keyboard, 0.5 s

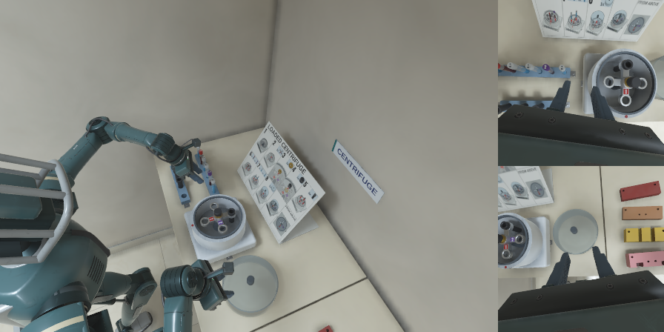R -40 800 275, 43 87 26, 52 0 -86, 43. L -162 840 695, 47 88 10, 21 0 -98, 39. Base. Camera 1050, 2 75 67, 100 -3 0

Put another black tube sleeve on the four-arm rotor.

L> a76 f19 w63 e2 j1
